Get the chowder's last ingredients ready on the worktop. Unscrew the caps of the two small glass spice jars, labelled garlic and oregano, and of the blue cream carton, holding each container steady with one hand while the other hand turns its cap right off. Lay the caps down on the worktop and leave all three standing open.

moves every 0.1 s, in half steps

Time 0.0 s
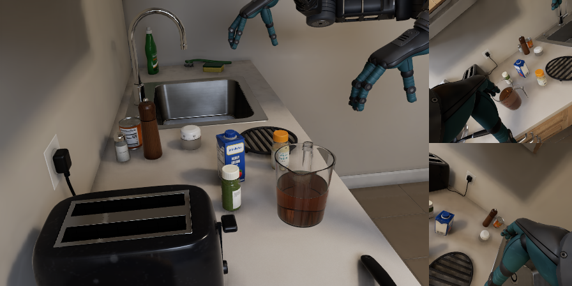C527 R528557516499600500401499490096t515488623i521606624m504606625r487607622e593549591 L582569423501600500599499510096t515512623i521394624m504394625r487393622e659571371

hold
hold
Li501500500r500511501
Li502500500m501500500r500542494
Li502500500m502500500r502563467
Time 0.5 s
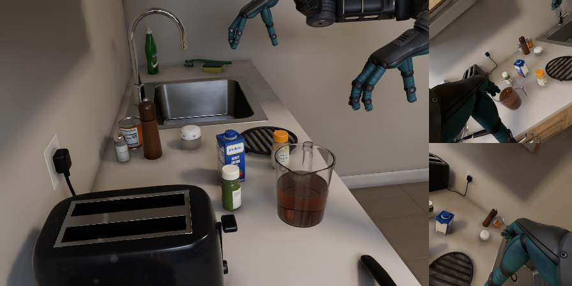C527 R528557516499600500401499490096t515488623i521606624m504606625r487607622e593549591 L582569423501600500599499510096t515512623i523395624m505394625r487424620e659571371

Lr503550448
Lr502522456
Lr501502478
Lr500500492
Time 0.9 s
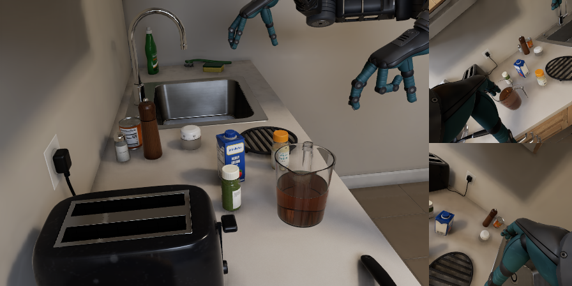C527 R528557516499600500401499490096t515488623i521606624m504606625r487607622e593549591 L582569423501600500599499510096t515512623i523394624m506394625r490460570e659571371

Rt500501500i500499500m500499500r500499500 Lt500499500i500501500m500501500
R501504508479512494500t500512501i500488501m500488500r500488500 L495502503500502500500t500488501i500515501m500512500
R502514521448532487500t500512501i500486501 L490506510500506500500
R505522531424546480500t500514501i500487500m500488500r500489500 L485508516500510500500t500486501i501513500m500512500
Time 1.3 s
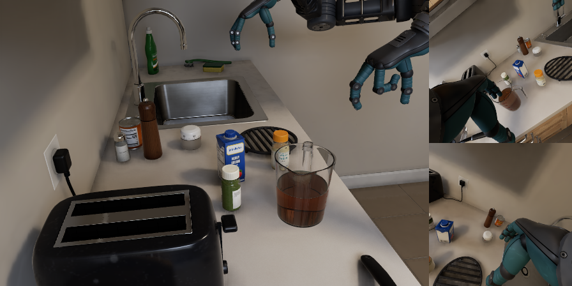C527 R528558517503599483400503499083t515498624i521595625m504597625r488597622e595553595 L581570424501600500600499508082t515503624i523407625m506403625r490460566e659572372

R509526530416550479500t500506500i500495500m500495500 L482510519500514500500t500488500i501511500m500512500
R510526526417552473500t500505500i500497500m500495500r500495500e549584554 L480510519500514500500t500487500i500512500m500512500
R509528520421550466500t500503500i500497500m500499500r500496500 L478512522500516500500t500488500i500512500m500512500
R507530516422548458500t500509500i500494500m500498500 L475512524500516500500t500489500i500512500m500512500
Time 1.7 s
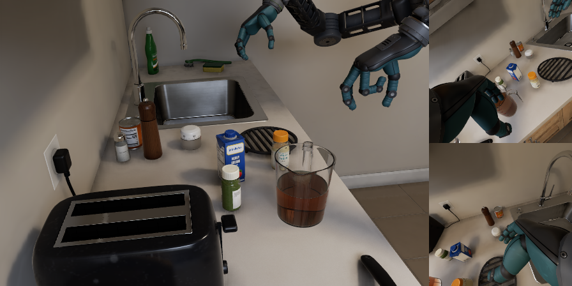C527 R530563521503567426410534527068t515506624i521587625m504590625r488590622e604569606 L577572428501600499600499497050t515486624i524423625m506420625r490460566e655573374

R508532512425548456500t500501500i500501500m500498500 L473514526500518502500t500490500i500512500m500512500
R511532508425546452500t500498500i500502500 L475514526500518500500t500491500i500512500m500512500
R511534504428544447500e550572505 L475514526500518500500t500490500i500505500m501511500
R512534500429542443500e548572494 L473514528502518500500t500491500i500504500m501505500
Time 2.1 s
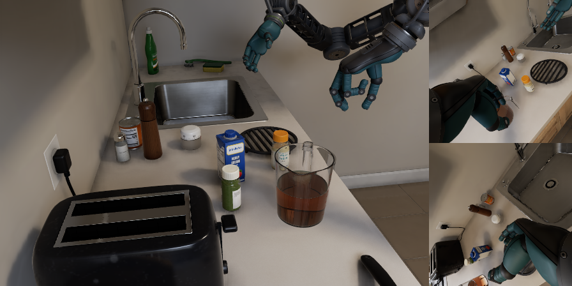C527 R531568522490521403439576523067t515506625i521588625m504589625r488589622e614583609 L571575434501600499599499484025t515474625i524435625m506434626r490460566e650576377

R513534494429540441500e551570489 L473514528502518500500t500496500m500504500
R514532490430536439500e552568483 L475514528500520500500
R514532488430534437500 L473514526500520502500t500495499i499504499m500504499r500499499
R515530486430530435500 L473514526500518502500t500498500i500501500m500501500
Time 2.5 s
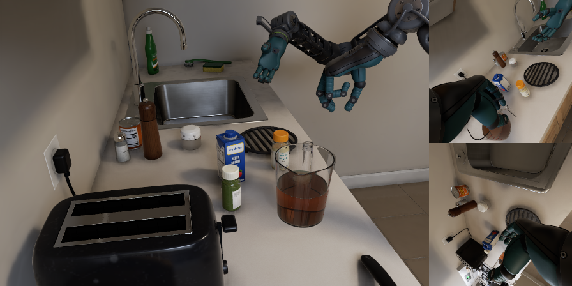C527 R533573520466482408481597488068t515506625i521588625m504589625r488589622e625597606 L566578439500600500596500470016t515469624i523438625m506438625r490460566e646578381

R515530484431528433500 L475514526500518500500i500499500m500499500
R513528482431526433500 L473514528500518500500r500500501
R514528478431524433500e554558447 L473514528500518500500i500499500m500499500
R514526476431520431500e553554440 L473514526500518500500
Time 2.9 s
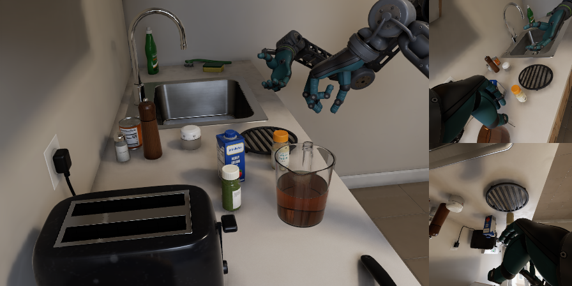C527 R535578517437464431519580442068t515506625i521588625m504589625r488589622e635609598 L560581445501600499591499458018t515470625i524437625m506436625r490459566e641579385

R515524474431516431500e552546438 L473516526502518500500
R514522476431514431500e549540440 L473514526502518502500
R514522476431512429500e550536436 L475514526500518502500
R513522474431510429500e548528450 L475514526500518500500
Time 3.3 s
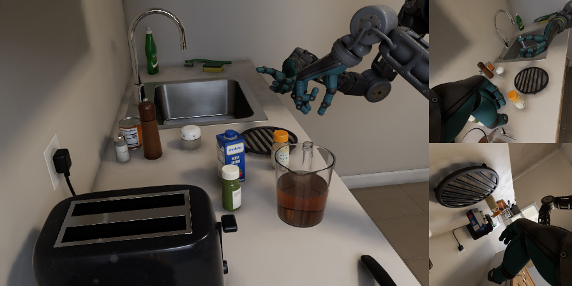C527 R537583514417471452538535414068t515506625i521588625m504589625r488589622e646618585 L556584450500600500586500448018t515470625i524437625m506436625r490459566e637581389

R511520472429510430500e542518471 L475512524500518500500
R511520472429508430500e534510490 L475512524500516500500
R511520472429506430500e527506499 L477512524500516500500
R509522471427502432500e522504502 L480512523502514500500
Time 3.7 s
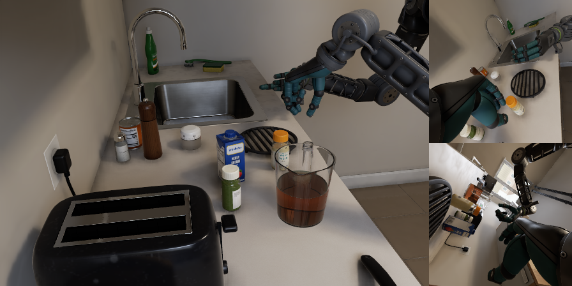C527 R539588508406499466532462413068t515506625i521588625m504589625r488589622e653620581 L550587455501600500578499437018t515470625i524437625m506436625r490459566e632581393

R509522473426502434500e521506496 L480510519500514502500
R509524471427502432500e518506493 L480510519500514502500
R510522469427502432500e517506485 L482510519500512500500
R507524471426500434500e522508469 L483510517502512500500
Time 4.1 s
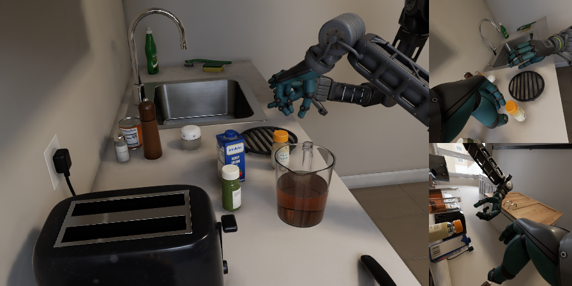C527 R540594502411525461500415447068t515506625i521588625m504589625r488589622e657621580 L546589459500600500572500430018t515470625i524437625m506436625r490459566e629581397

R508526469424500436500e530510448 L485508516500512500500
R506528467424500438500 L485508514500510500500
R506528465424500438500 L485506514500510500500
R506530467424502438500 L485508514500508500500
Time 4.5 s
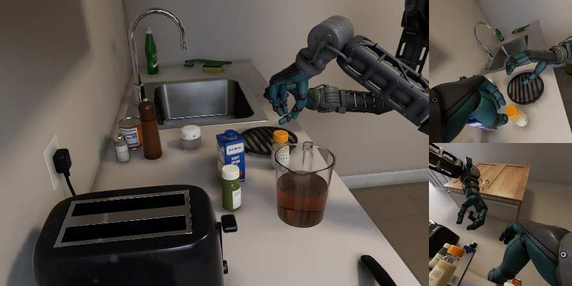C527 R542600494426536443459409497068t515506625i521588625m504589625r488589622e663623569 L543591462500600500566500425018t515470625i524437625m506436625r490459566e626581400

R508532465424502438500 L487506514500508500500
R507534461424502438500e524498447 L490506510500508500500
R507536459424504438500e511498463 L490504508500508502500
R507536461425506440500e502498478 L490506510500506502500
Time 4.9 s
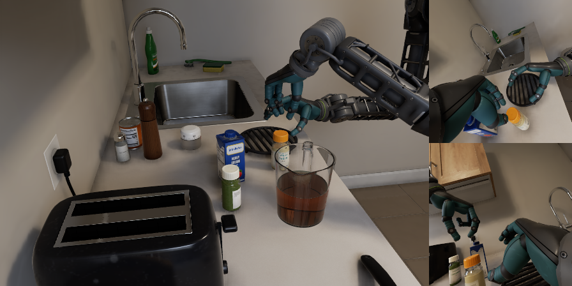C527 R544607486439529426426446540068t515506625i521588625m504589625r488589622e668623558 L541592464500600500562500421018t515470625i524437625m506436625r490459566e624580402

R509536459427506442500e492498488 L492504511500506500500
R509532463434506450500e484498497 L493504507
R506526469445504456500e482500501 L491504506500504500500
R506520479465502471500e485500503 L495504505500504500500
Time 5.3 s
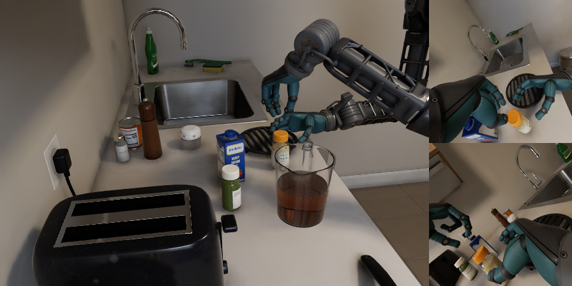C527 R546613478444515418417496556068t515506625i521588625m504589625r488589622e666623556 L539593466500600500559500419018t515470625i524437625m506436625r490459566e623580404

R504508491484502487500 L497502504
R500502498
hold
hold
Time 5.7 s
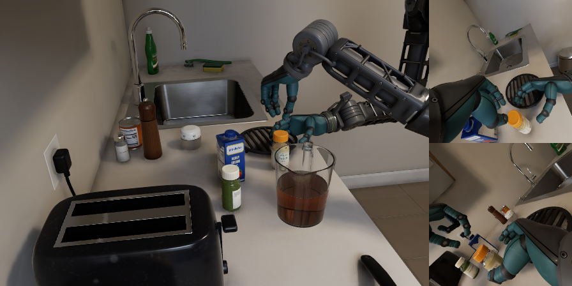C527 R546614477444514418418500557068t515506625i521588625m504589625r488589622e665623556 L539593466500600500559500419018t515470625i524437625m506436625r490459566e622580405

R491504484e480498500 L502504502
R476508461502498500500e452494494 L505514505
R464510443e431488488 L505520505
R460512438e424484484 L505522505502500502500
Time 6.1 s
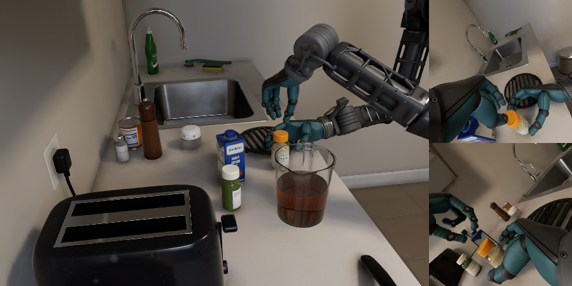C527 R542615471445514418417499556068t515506625i521588625m504589625r488589622e657621554 L540595467500600500559500419018t515470625i524437625m506436625r490459566e623581405

R464512443e430482483 L505520505
R470512452e440480485 L504518503500500500500
R475510461e447480489 L502514500
R479510470e452482494 L500514500
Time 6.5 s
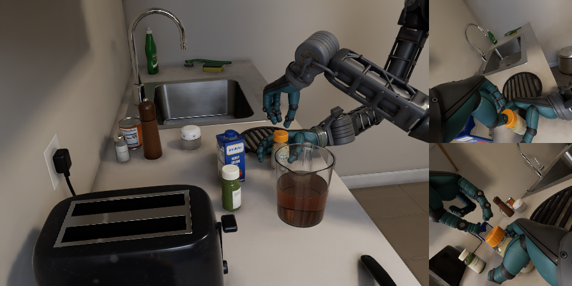C527 R535618460444514418417499556068t515506625i521588625m504589625r488589622e644617551 L541599468500600500559500419018t515470625i524437625m506436625r490459566e625583404

R485506481e466488498 L500512500
hold
R498500498
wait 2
L500502502
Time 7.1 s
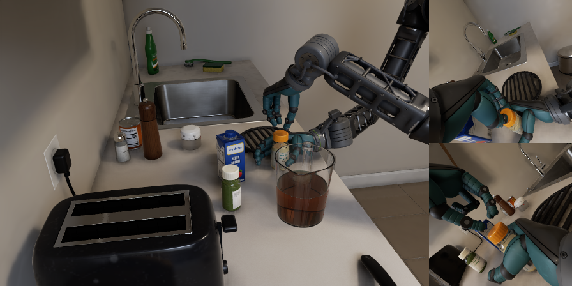C527 R534618458445514418417499556068t515506625i521588625m504589625r488589622e640616551 L541600468500600500559500419018t515470625i524437625m506436625r490459566e625583404

L500506502
L500510500
L500510500
L500510500
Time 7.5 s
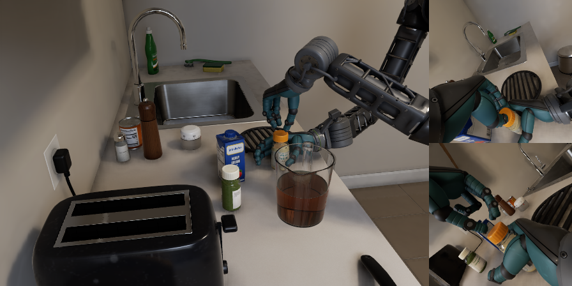C527 R534618458445514418417499556068t515506625i521588625m504589625r488589622e640616551 L541602468500600500559500419018t515470625i524437625m506436625r490459566e625584405

L500510500
L500510500
L500510500
L500510500
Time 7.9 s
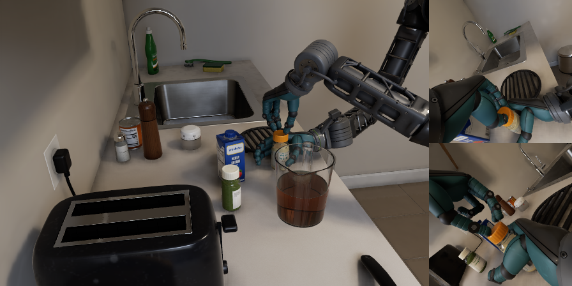C527 R534618458445514418417499556068t515506625i521588625m504589625r488589622e640616551 L541603468500600500559500419018t515470625i524437625m506436625r490459566e626585405

L500500500
hold
hold
hold
hold
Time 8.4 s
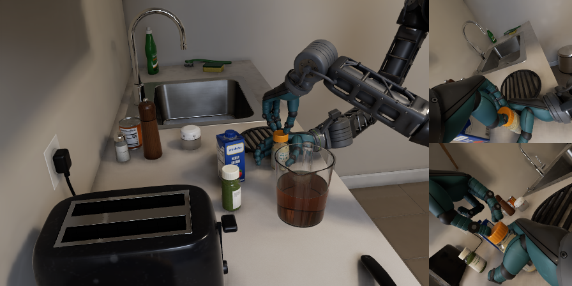C527 R534618458445514418417499556068t515506625i521588625m504589625r488589622e640616551 L541603468500600500559500419018t515470625i524437625m506436625r490459566e626585405

hold
L500496500
L500494500
L500494500
hold
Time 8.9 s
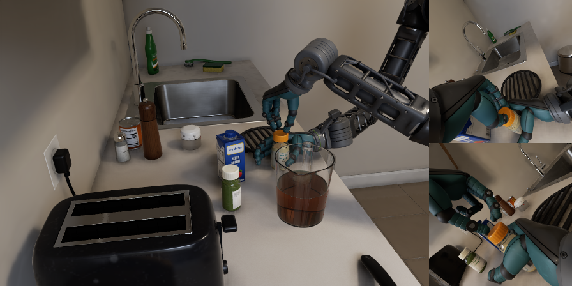C527 R534618458445514418417499556068t515506625i521588625m504589625r488589622e640616551 L541602468500600500559500419018t515470625i524437625m506436625r490459566e625584405

hold
hold
R500504500t500504500i500495500m500495500r500495500 Lt500512500i500488500m500489500
R500506500e490498508 Lt500519500i500481500m500481500
R502508500t500504500i500495500m500495500r500495500e486496512
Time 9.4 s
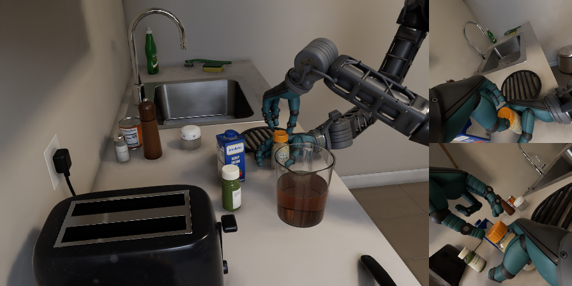C527 R534619458445514418417500556061t515508625i521584625m504585625r488585622e639616551 L541602468500600500559500419038t515479625i524426626m506426626r490459566e625584405

R500508502t500504500i500495500m500495500r500495500e486496512
R500506500t500504500i500495500m500495500r500495500e493498507
Rt500504500i500495500m500495500r500495500
Rt500504500i500495500m500495500r500495500
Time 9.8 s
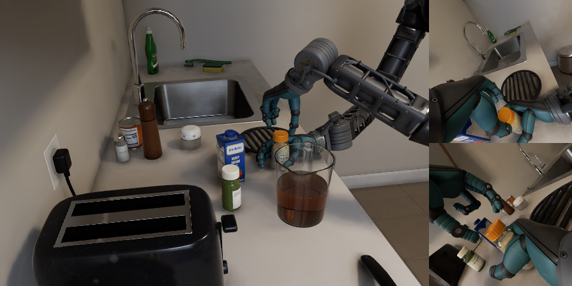C527 R534620458445514418417499556050t515513625i521578625m504578625r488579622e638615553 L541602468500600500559500419056t515489625i524418625m506418625r490459566e625584405

Rt500504500i500495500m500495500r500495500
Rt500504500i500495500m500495500r500495500
Rt500504500i500495500m500495500r500495500
Rt500505500i500495500m500495500r500495500
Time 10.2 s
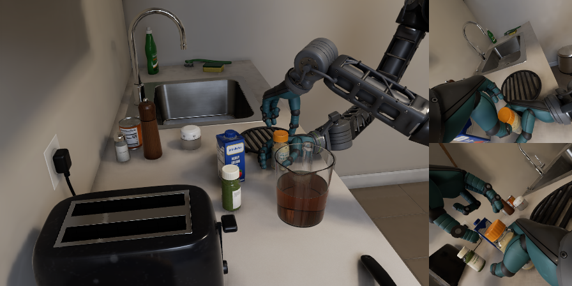C527 R534620458445514418417499556039t515518625i521571625m504572625r488572622e638615553 L541602468500600500559500419056t515489625i524418625m506418625r490459566e625584405

Rt500505500i500495500m500495500r500495500
Rt500505500i500495500m500495500r500495500
Rt500505500i500495500m500495500r500494500
Rt500505500i500495500m500495500r500494500
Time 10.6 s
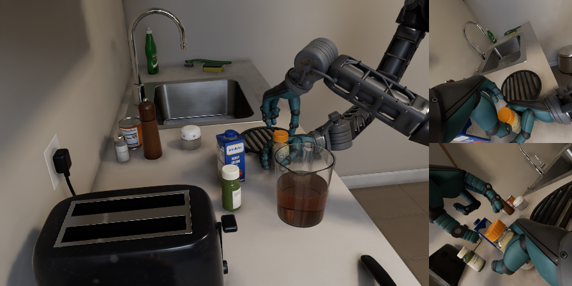C527 R534620458445514418417499556026t515524625i521565625m504565625r488565622e638615553 L541602468500600500559500419056t515489625i524418625m506418625r490459566e625584405

Rt500505500i500495500m500495500r500494500 L500502500
Rt500505500i500495500m500495500r500494500 L500510500
Rt500505500i500495500m500495500r500494500 L500518500
Rt500505500i500495500m500494500r500494500 L502522500
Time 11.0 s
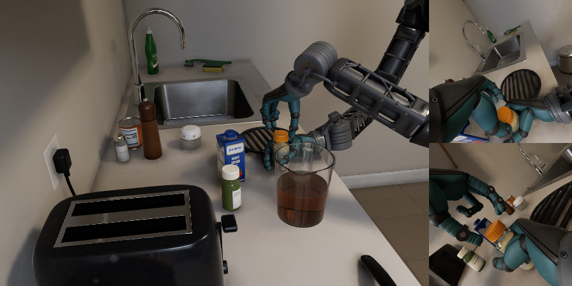C527 R534620458445514418417499556014t516530625i521559626m504559626r488558622e638615553 L541605468500600500559500419056t515489625i524418625m506418625r490459566e626585405

Rt500506500i500501500m500494500r500494500 L500520500
Rt499506500i500502500m500494500r500494500 L500512500
Rt499500500m500494500
Rt501511496i500490497m500497498
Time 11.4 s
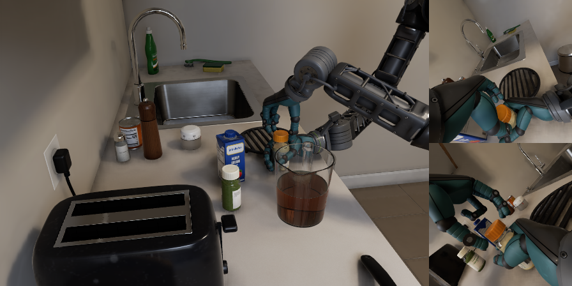C527 R534620458445514418417499556007t515534625i521560626m504552626r488551622e638615553 L541607468500600500559500419056t515489625i524418625m506418625r490459566e627586405

Rt503524490i499481493m500495496
Rt504533484i499478491m500493495 Lt500493500i500506500m500506500
Rt503526487i499484493m500495497r501494497 Lt500487500i500512500m500512500
Rt504522489r501493496 Lt500492500i500508500m500509500
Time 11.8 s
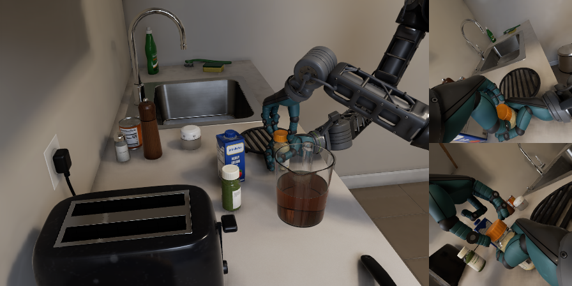C527 R534620458445514418417499556000t515544621i518553623m504548622r488548621e638615553 L541607468500600500559500419040t515481625i524426625m506426625r490459566e627586405

Rt504522489i502483492r501493497 Lt500491499m500504499r500500499
Ri501482492m501496498r500498499 Lt501481495i499506498m500506497r500500497
Lt503468489i498513496m499511495
R500500500500500500500 Lt502471490i499511497r500500497
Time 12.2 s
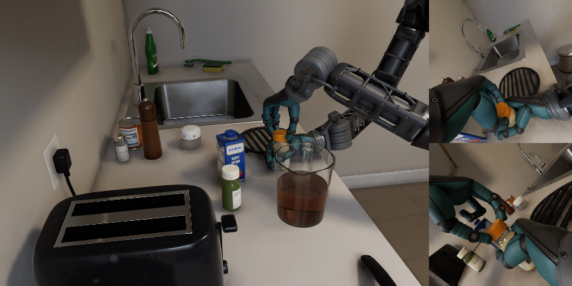C527 R533620458445514418417500556000t516544620i518553623m504547622r488546619e637615553 L541607467500600500559500419031t516475623i523430624m506428624r490459564e627586405

Lt502471490i499513497m500515495r500500497
Ri502481491 Lt502475492i499512497m500514496
Lt502476493i499511498r500500497
Lt502479494i499509498m500511497
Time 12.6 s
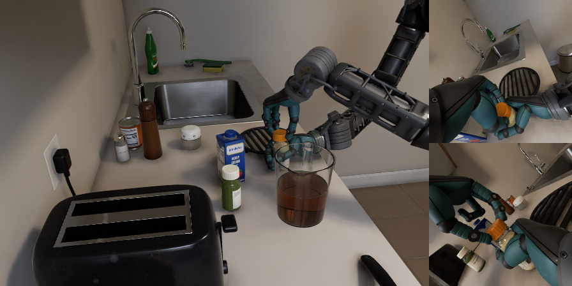C527 R533620458445514418417500556000t516544620i520553623m505547622r488546619e637615553 L541607468500600500559500419031t516476624i524431625m506429624r490459560e627586405

R502500498 Lt501482495i499507499m500508498r500499497
Lt500487497i499504499m500505499r500499497
Lt500493499i500501500m500503500r500500498
Lt500497500m500501500r500501501
Rt502521490 Lt500500499i500499500m500499500r500501502
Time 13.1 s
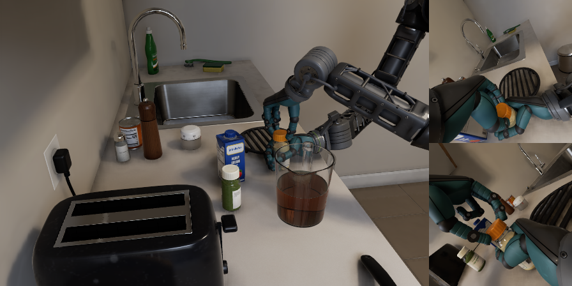C527 R534620458445514418417500556000t516544620i520553623m505547622r488546619e638615553 L541607468500600500559500419034t516479624i524431625m506429625r490459558e627586405

L498500500500498500500t500502500i500497500m500497500
L496500497t500502500i500496500m500496500
L496500497t500501500i500498500m500498500
hold
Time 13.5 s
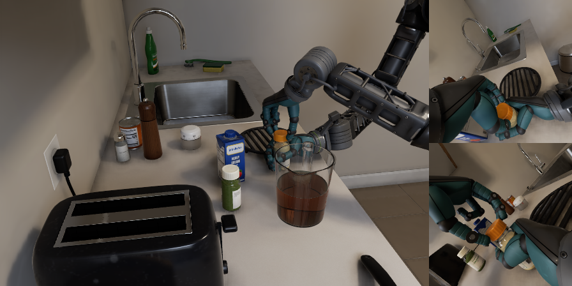C527 R534620458445514418417500556000t516544621i520553623m505547622r488546619e638615553 L540607467500600500560500420040t516481624i524427625m506426625r490459559e627586405

Lm500501500
hold
Lt499495500i500503500m500504500r500500507
hold
Lt499500500i500503500m501504500
Li500503501m501504501
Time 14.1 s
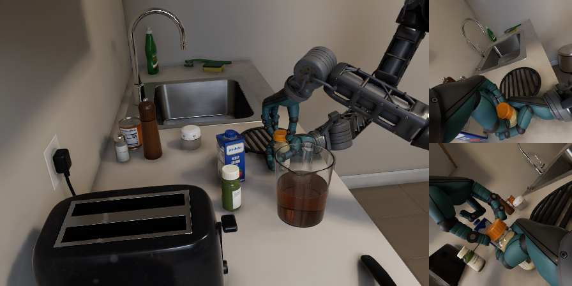C527 R534620458445514418417500556000t516544621i520553623m505547622r488546619e638615553 L540607467500600500560500420035t515480624i524430625m506430625r490460566e627586405

Rt502520491 Lm500504501
Lt500499500i500499500m499500500
Lt501484497i499505498m499505497r500500499
Lt502471492i498512496m500511495r500500497
Lt503463487i498517495m500516493
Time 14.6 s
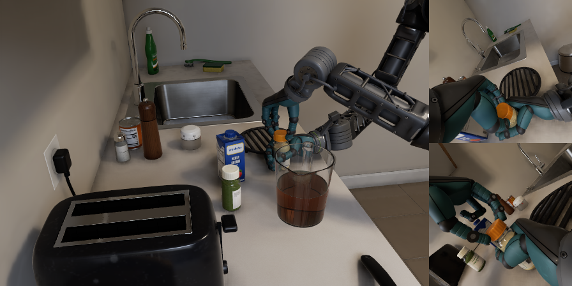C527 R534620458445514418417500556000t516544621i520552623m505547622r488546619e638615553 L540607467500600500560500420032t515479624i524431625m506432625r490459565e627586405

Lr500500497
Li498518494m499517493r500500497
hold
Lr500500497
hold
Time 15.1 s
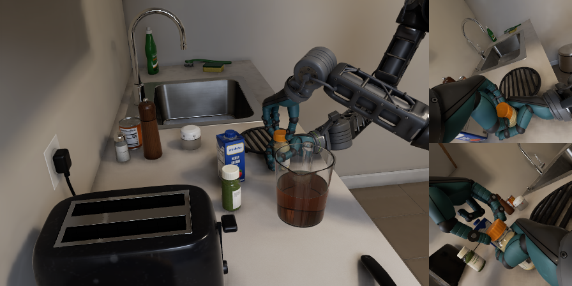C527 R534620458445514418417500556000t516544621i520552623m505547622r488546619e638615553 L540607467500600500559500420030t515477624i524432625m505433625r490459560e627586405

Lt503465487r500499497
hold
hold
L498498500502486500500r500499498
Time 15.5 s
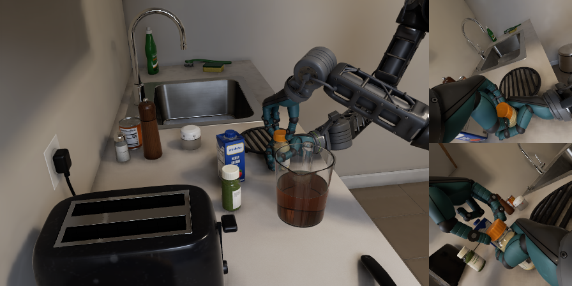C527 R534620458445514418417500556000t516544621i520552623m505547622r488546619e638615553 L540607467500600500559500420030t515477624i524432625m505433625r490458557e627586405

L498500500502472500500
L500500500500464500500
L500500500500464500500
L498500498500464500500
